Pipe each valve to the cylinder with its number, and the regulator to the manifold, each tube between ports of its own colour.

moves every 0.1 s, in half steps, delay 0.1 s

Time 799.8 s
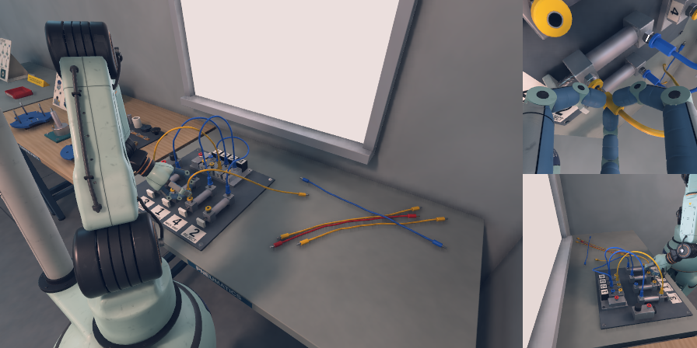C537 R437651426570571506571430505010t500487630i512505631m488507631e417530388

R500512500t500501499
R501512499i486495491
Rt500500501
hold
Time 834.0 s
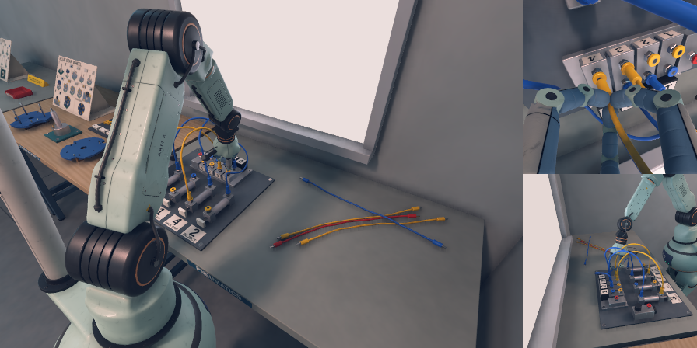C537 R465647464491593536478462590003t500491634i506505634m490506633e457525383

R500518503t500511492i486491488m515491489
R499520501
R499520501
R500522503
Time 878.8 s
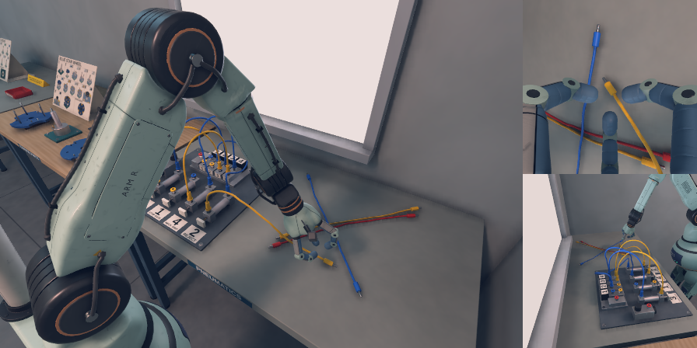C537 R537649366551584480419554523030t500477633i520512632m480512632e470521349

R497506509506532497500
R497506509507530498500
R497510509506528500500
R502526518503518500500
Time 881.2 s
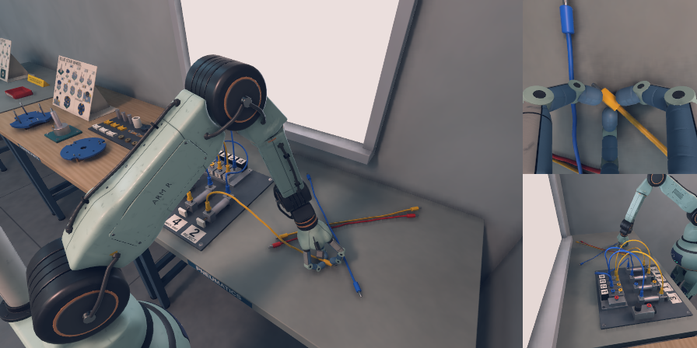C537 R545670371543588480421548538017t500482632i513508633m486507633e485539358

Rt500501501i498499499m502500499
Rt500504499i494498496m506498496
R503500500t500507497i491496493m510496493
R501494501t500508496i490495492m510495492
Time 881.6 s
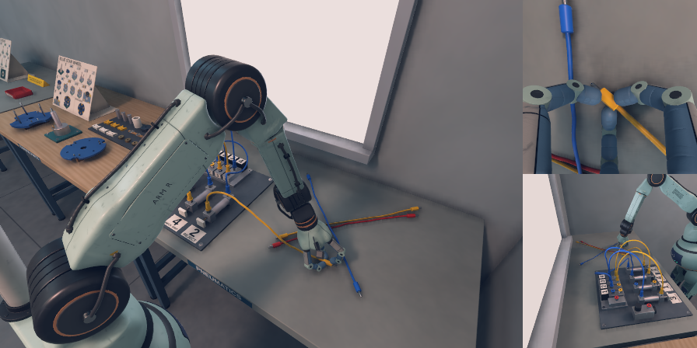C537 R545670371543588480421548538014t500482631i512506632m487506632e485539358

R500484500t500505498m510496493
R499474499t500502500i489496493
R499462499t500500501i489497493m511498493
R500458500
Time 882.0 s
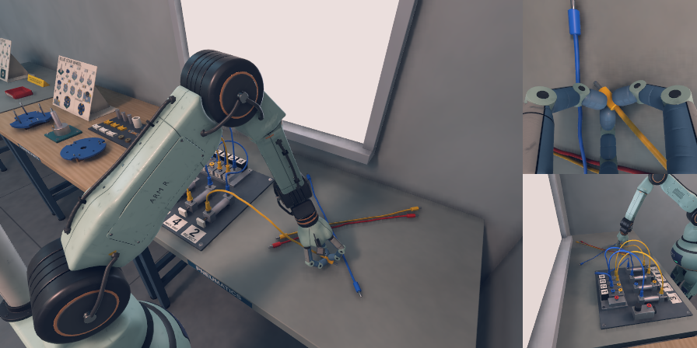C537 R545666371543588480420547538010t500488629i512505632m488504631e483537357

R500472500
Ri488498493
Ri488498492
Rm512499493
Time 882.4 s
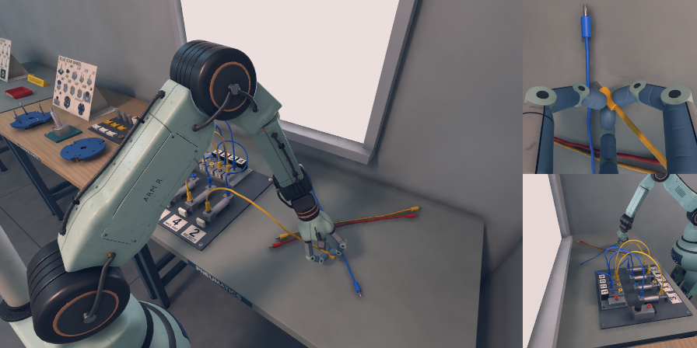C537 R545661371543588480420547538010t500487629i512505632m488504631e481533355

hold
Rt500499501i488499492
hold
Ri487499492m512499492
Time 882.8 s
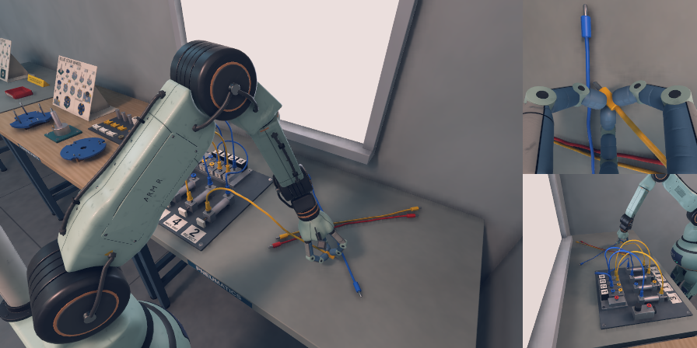C537 R545661371543588480420547538010t500487629i512505632m488505631e481533355

hold
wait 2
Ri488499492
R500498500t500500501
R496472507496490499500
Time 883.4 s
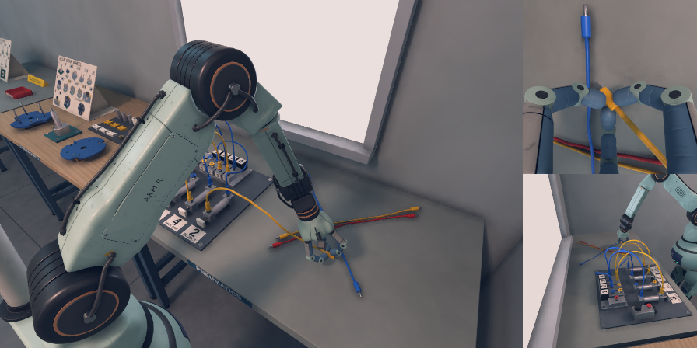C537 R545661371543588480420547538011t500486629i512505632m488505631e481533355

R491432516491476497500
R485404522489468495500m512499492
R484396526487466493500
R484398526486468492500
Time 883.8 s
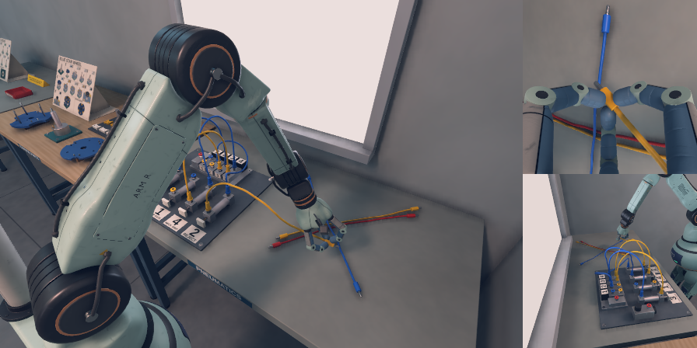C537 R544648374548586482417551523011t500486630i512506632m488505631e473525352

R487396526487468491500m513500492
R482396527487466491500
R480402528487468491500t500499500
R477406533487468491500m512499492
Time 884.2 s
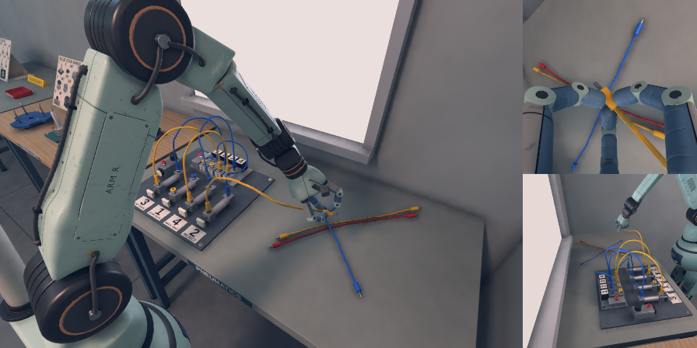C537 R540625380558581487418558496011t500486630i512506632m488506631e460514344

R472412539487468493500
R466420545487466493500i487499492
R463434548487466493500
R458442554487466493500
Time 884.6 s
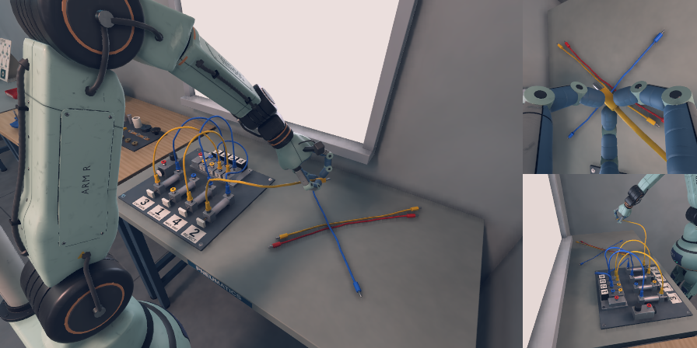C537 R534606388565576495426561470012t500485630i512506632m488506631e449508336

R455452554486468495500t500500501
R452462557484468496500
R450470560484466496500
R450478560483466498500
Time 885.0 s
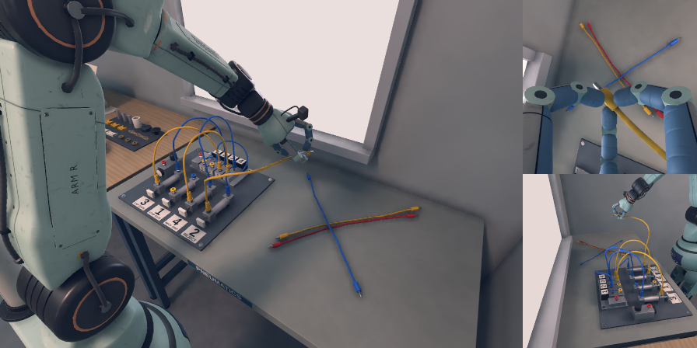C537 R524594400568573504440559446012t500485631i512506632m488506631e443506333

R450484560483466498500
R450490560483468498500
R449494557482470499500
R447498560480468498500
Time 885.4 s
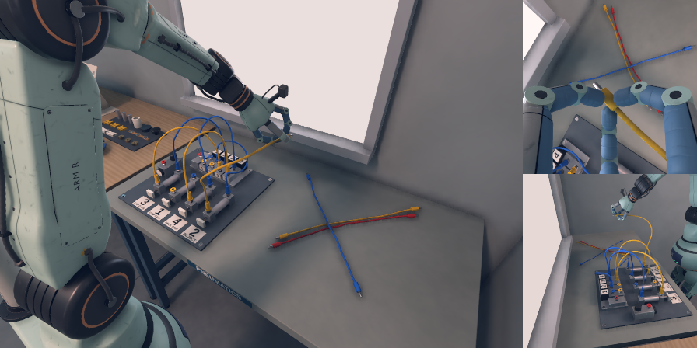C537 R513590414568573511457552426012t500485631i512506632m488506631e441506335

R445500561480468498500
R447498560481470496500
R447498560481468496500
R445498561481468496500
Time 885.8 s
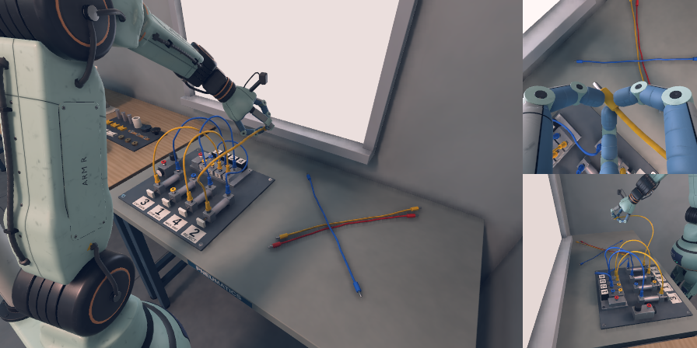C537 R501590427566573516478540411012t500485631i512506632m488506631e440508341

R445500564481470496500
R444498565483468495500
R443498564481468494500
R440498567481468494500
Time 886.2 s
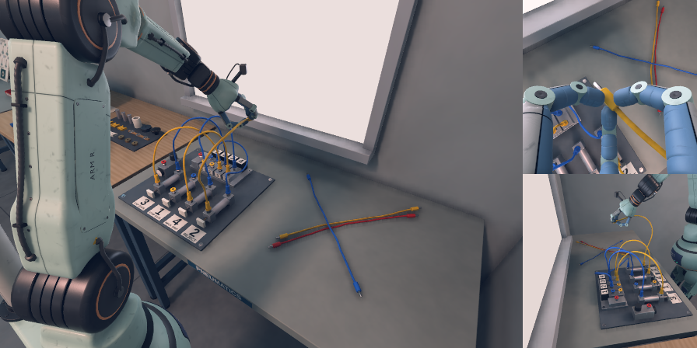C537 R488590441564574521502526404012t500485631i512506632m488506631e438511348

R437498570483468492500
R436498571483468492500
R436498574483468492500
R436500574483468492500
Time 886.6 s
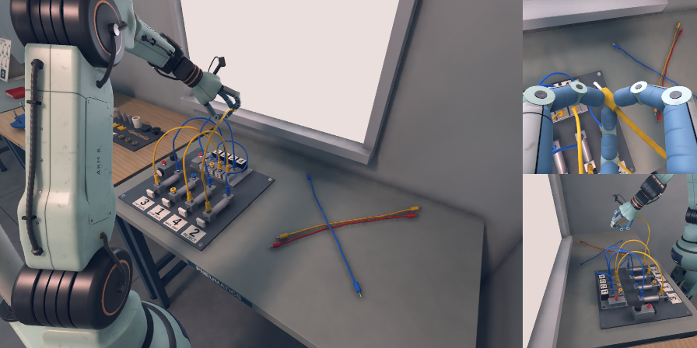C537 R475589456563573526526511404012t500485631i512506632m488506631e434515358

R433500574484468491500t500501500
R429498579484468491500
R429498579487470491500m512499493
R429502579487470491500
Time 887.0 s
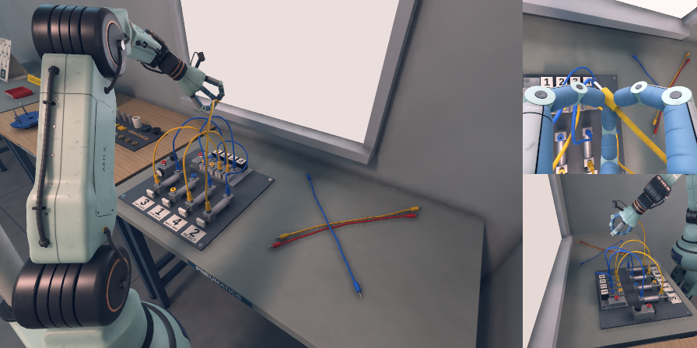C537 R460589473561573531549496413012t500485631i512507632m488506631e429523370

R430508577487470491500
R432522576487470491500
R437538567486472489500
R449556548480474489500
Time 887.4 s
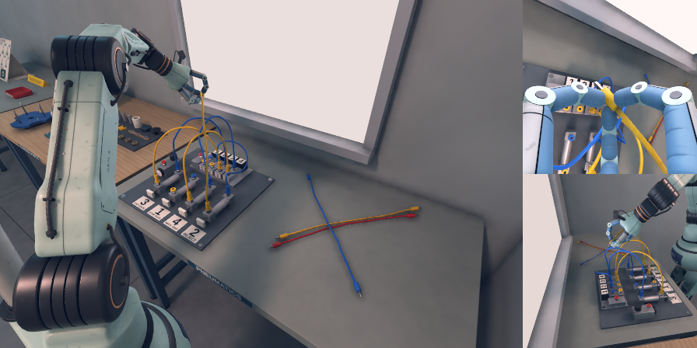C537 R444591490559572537566483427012t500485631i512507632m488506632e421537382

R468572525474478489500
R490574502471482490500
R505572486470484488500
R515568475469486490500
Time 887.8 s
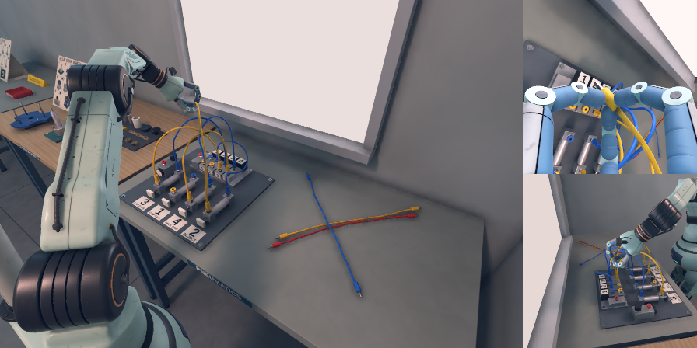C537 R436605497559574533575465444012t500486631i512507632m488506632e416551391

R519566471467486491500
R515546478476490494500
R507522490
R503504497497500500500
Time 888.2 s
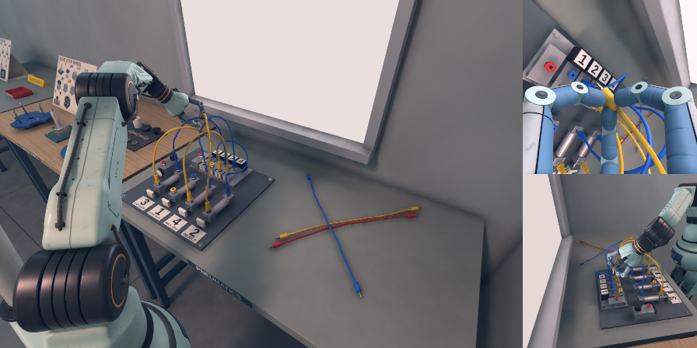C537 R440619491561576522577449461012t500486631i512507632m488506632e417555393

hold
hold
hold
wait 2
R508528486484496496500
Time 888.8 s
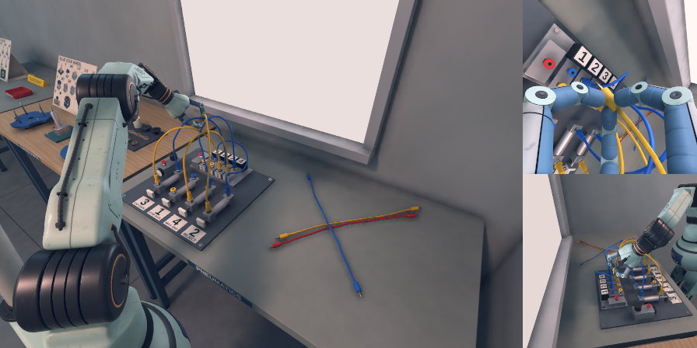C537 R440619491561576521577449462012t500486631i512507632m488506632e417555394

R516554474470490494500
R520562472467488494500
R519554474472490495500
R515548475476492497500
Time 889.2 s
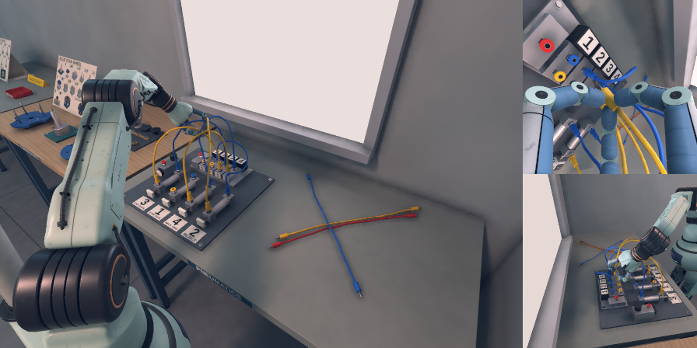C537 R443628486563577512577441475012t500486631i512507632m488506632e418559396

R512540478479492496500i488499493
R512540478480494498500
R514538480484496499500
R515538478487498499500
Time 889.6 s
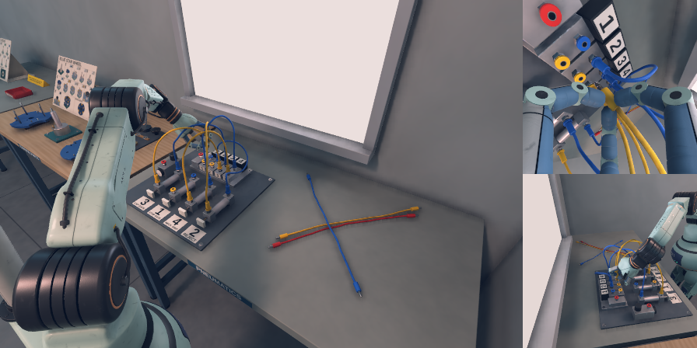C537 R446638481565576503576436491012t500486631i512507632m488506632e419564398

R515536478487500499500
R511522486
hold
hold
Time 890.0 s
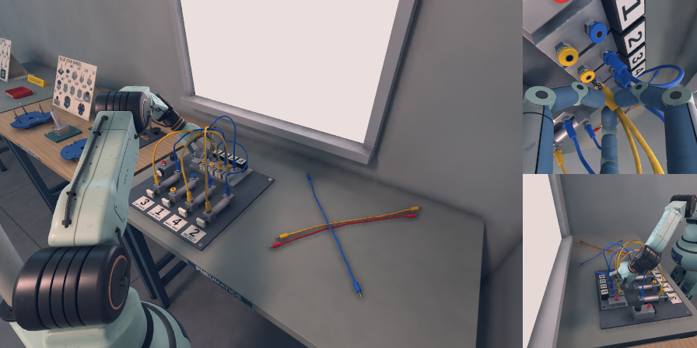C537 R449645477565576497576435497012t500486631i512507632m488506632e420566398

hold
hold
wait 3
R498510496
R500518492
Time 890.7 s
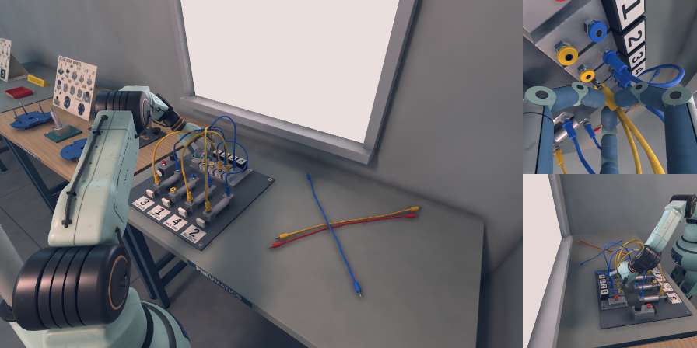C537 R449645477565576497576435496012t500486631i512507632m488506632e420566398

R500514494m512500493
hold
hold
hold
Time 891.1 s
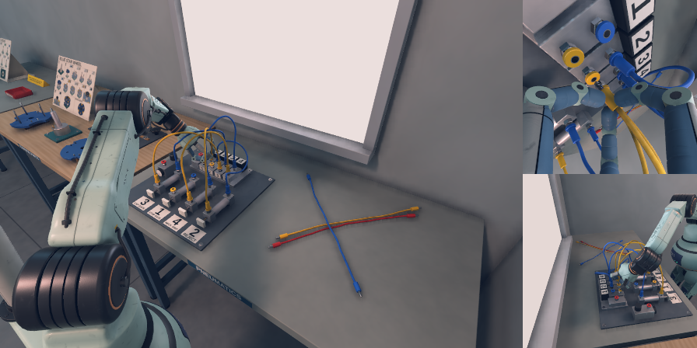C537 R449647475565576497576435496012t500486631i512507632m488506632e420566398

hold
R500504500t500501498i485497490m515498490
R501510501t500502498i484496489m516498489
R504510498i485496490
R506510497t500504498i488493491m512494492
R506508497
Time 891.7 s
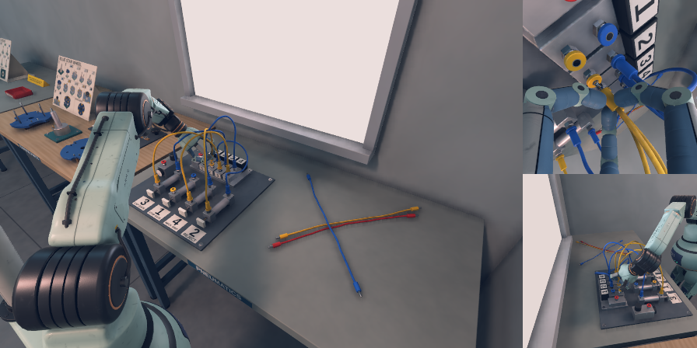C537 R449649475565576497576435496011t500487629i512507632m488506631e420567399

R503506497t500502499
R500506500m513496491
R499508501t500501501
R496508504497500500500
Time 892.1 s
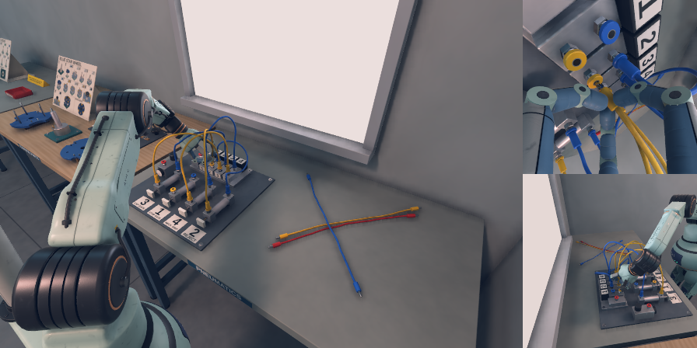C537 R450650475565576497576435496009t500489627i512506632m488504631e420566399

R493506504494500500500
R493506504492500500500t500500501i487495491
R493506504m514497491
R494510503497500500500
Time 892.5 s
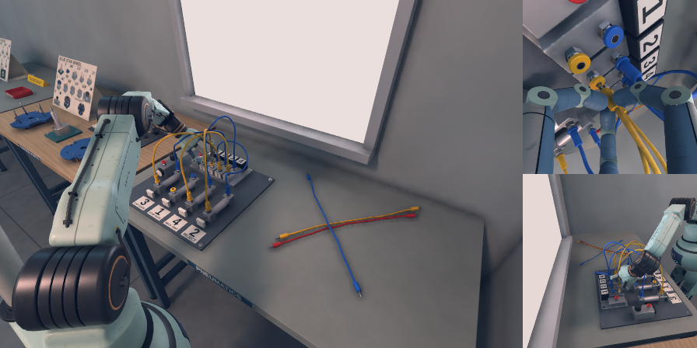C537 R449650476565576494576435499009t500489628i512506632m488504631e420570400

R497512503t500501499i488494491m512496491
R499514501
R500512500t500502499i488495492m512496492
hold
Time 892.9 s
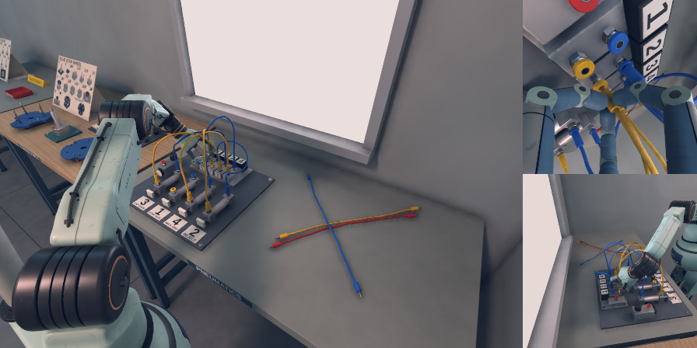C537 R448651476565576493576435499009t500489628i512505631m488504631e419572400

hold
R499508501
Rt500501500
Ri491496494m509497494
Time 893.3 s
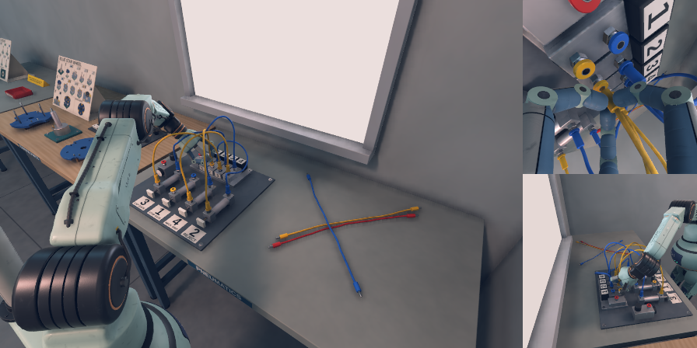C537 R448651476565576493576435499009t500489628i512506631m487505631e419572400

Ri497498498m503499498
Rt500499500i501500500m499500500
Rt500496500i503502500m498501500
Rm498502500
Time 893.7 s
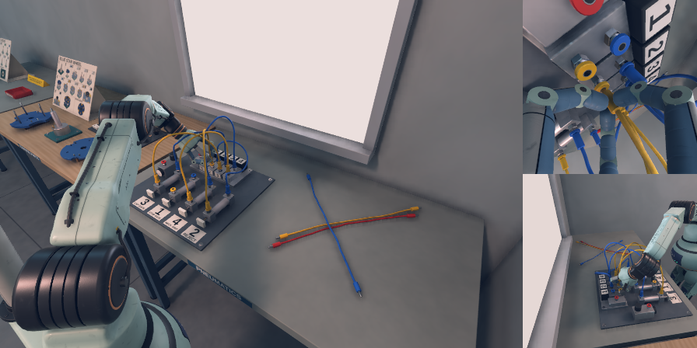C537 R448652476565576493576435499010t500489628i513506631m486505631e419572400

hold
R500498500500500503500m499501500
R503484497502500513500
R507468496504502523500t500501505i497499502m504500502
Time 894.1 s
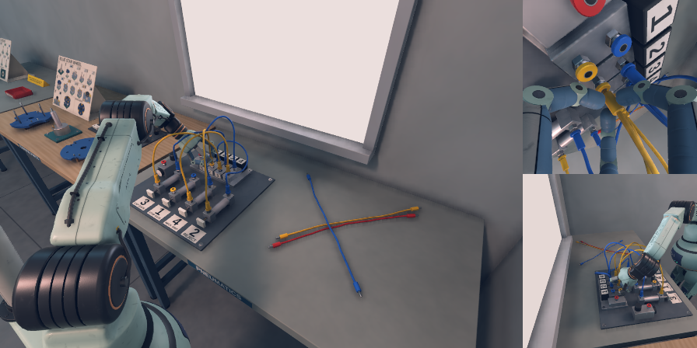C537 R448652476563577493577436499016t500485628i515508631m484506631e419572400

R508468494504502528500
R508480497505500530500i497499501m504500501
R504490498507500528500t500499501i495498500m505498500
R504496498506502525500i495498500m505498500
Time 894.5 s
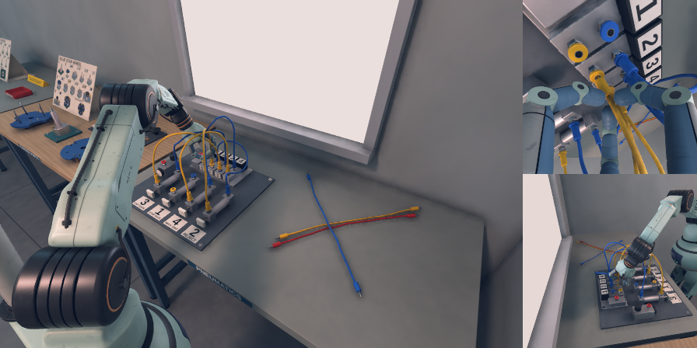C537 R449647475547588496588453497011t500486633i512507633m488507633e425561397

R503500500503502517500i496497500m505497500
Ri495497500m505497500
Ri494498499m506498499
R500504500t500502499i497500498m503499498
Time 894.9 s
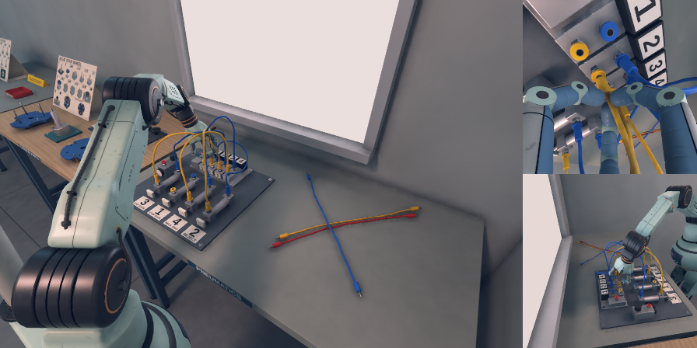C537 R449646475538593498593462495007t500485633i509504634m491504634e429557395

R497506503t500505498i493497495m507497495
R497508506t500505500i497500498m503500498
R499512504t500504501i498501500m502500500
R500516503t500504501i498501500m501501500
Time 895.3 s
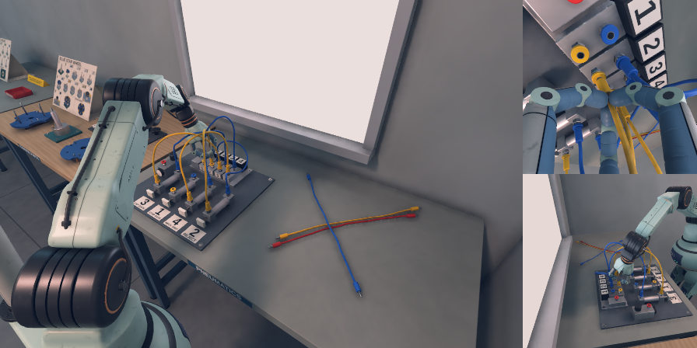C537 R449647476537593498593462495003t500490632i509503633m491503633e429558396

R500518500t500504501
R500522500t500504501i499500500
R501526501t500500499i497498498m503498498
R504528501t500503498i493494495m508494494
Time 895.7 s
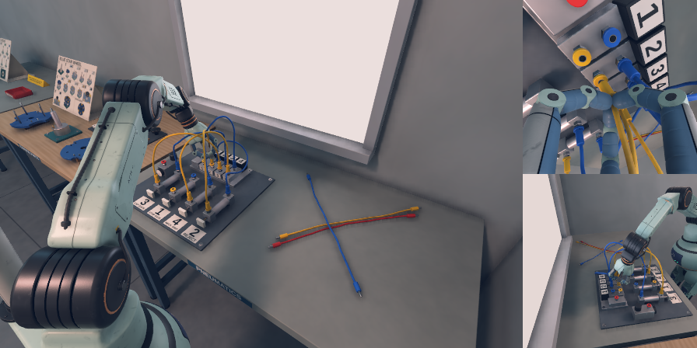C537 R448648476537593498593463495002t500495631i508508632m491506633e429559396

R504530501i492492496m509494494
R503534500t500500501i495494498m506496497
hold
hold
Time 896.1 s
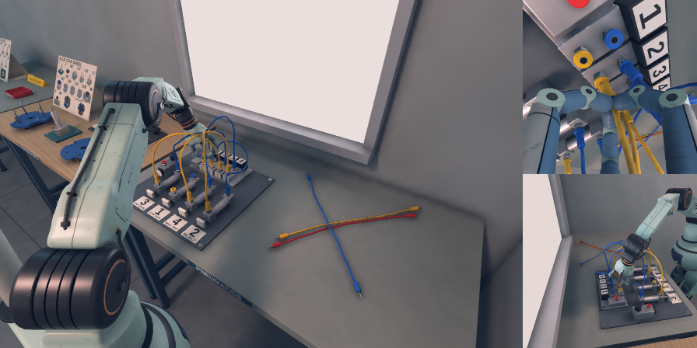C537 R448649476537593499593462495002t500494629i508507631m491506632e429560396

R506522503
hold
R506520503i496495499
R501508501t500497502i500497500m502499499
R499496501500498500500t500489503i507501501m495503500
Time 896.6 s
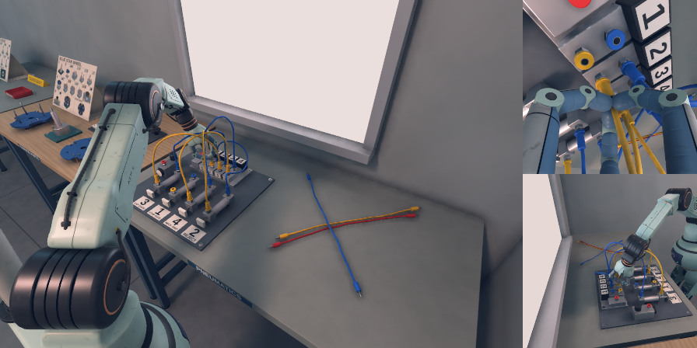C537 R448649476537593498593463495002t500494629i508507631m491505632e429560397

R485484505503496500500t500484503i512505502m490506501
R472470509506494500500i512505502m490507501
R465450519510494501500i507504501
R464436529513494501500m497502500
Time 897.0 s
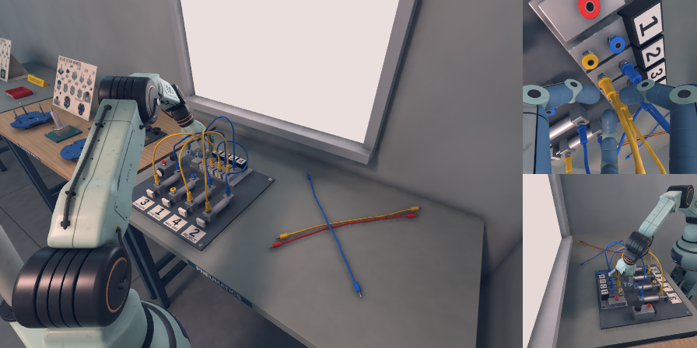C537 R444644478537593503593463497027t500478633i519511632m481510633e427557395

R469422539517496502500
R475412545521496501500
R481410540524494495500
R484418532522490488500
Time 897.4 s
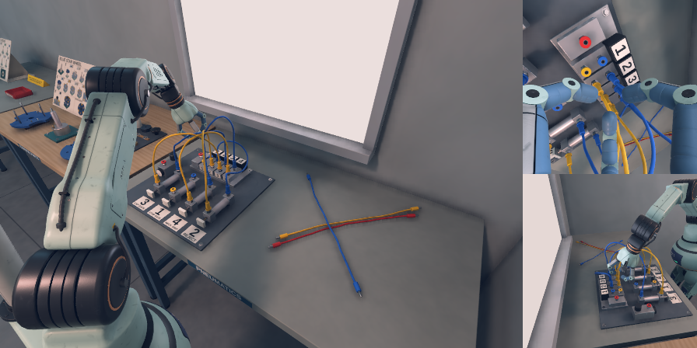C537 R438626487537592517593464495030t500477633i520512632m480511633e424551392

R488424524522486482500
R492430520521482478500
R496430516520480475500
R500428514520480475500
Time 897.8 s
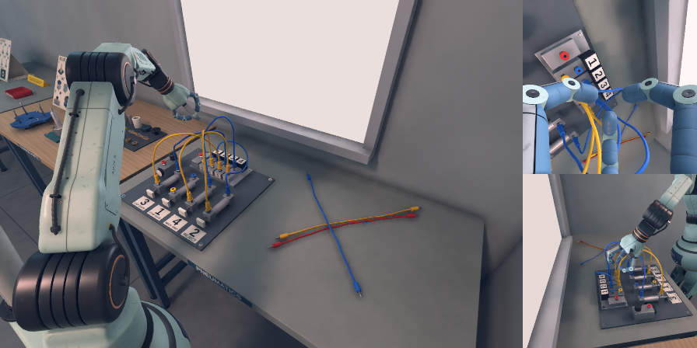C537 R436610492545582536588452499030t500477633i520512632m480511633e421543387

R504428507520480475500
R511428500520478475500
R525428485518478475500
R543434466513478474500
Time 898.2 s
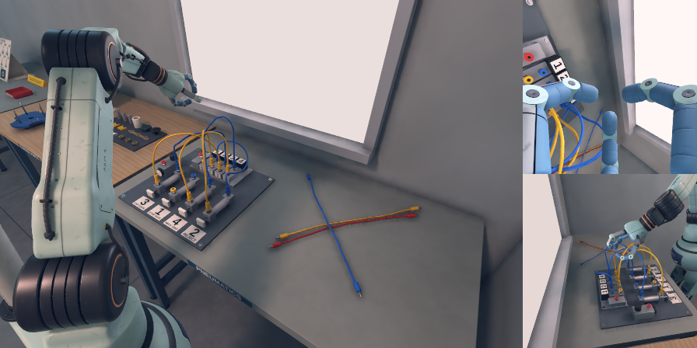C537 R438593494552565555577436503030t500477633i520512632m480511633e421532378

R559452446508476474500
R570474431502476474500
R571492424496476475500
R572502420494476478500
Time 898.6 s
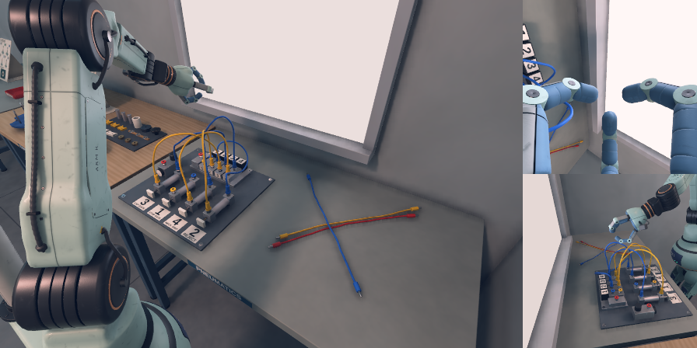C537 R451584482552552568561422513030t500477633i520512632m480511633e428518362

R572506420492476482500
R574506418491478483500
R574506418490480485500
R572508420488482486500
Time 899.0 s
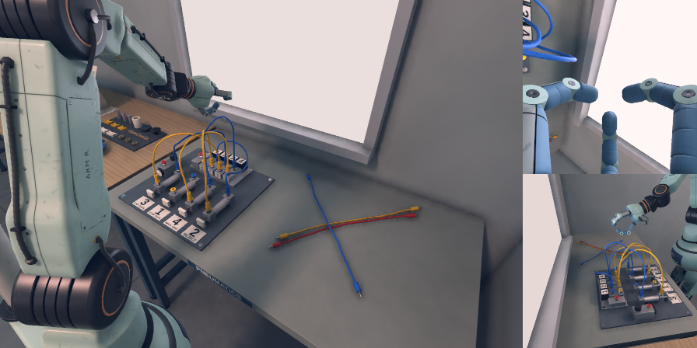C537 R467584464546549574546415527030t500477633i520512632m480511633e435509345

R572508420487484488500
R574508418484486488500
R572512420480488489500
R571518419477490489500
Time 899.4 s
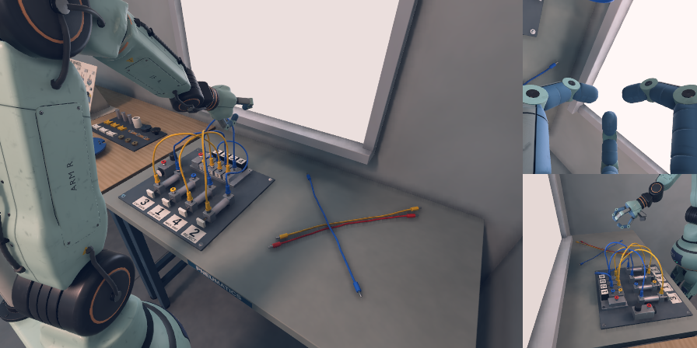C537 R483586446542553574534415541030t500477633i520512632m480511633e437505332

R568524419476492491500
R568532419473492494500
R564540417472492495500
R561548417473490497500
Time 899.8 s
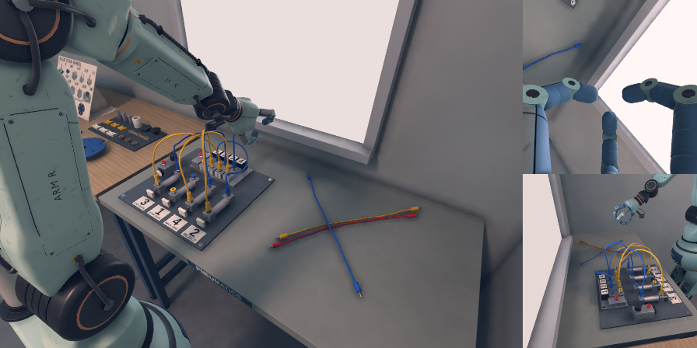C537 R498592428540563566525423558030t500477633i520512632m480511633e437504324

R556554420475488501500
R554560422473488502500
R553562423470488505500
R550564423469488507500
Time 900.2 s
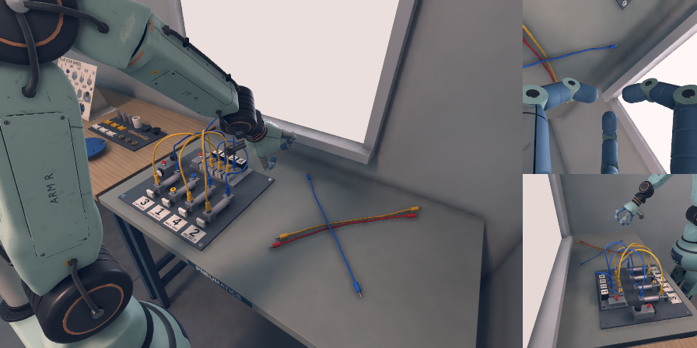C537 R509603411533576556519436575030t500477633i520512632m480511633e440504324

R549562425466488507500
R546558428465488508500
R544556429464488510500
R545554435464488510500
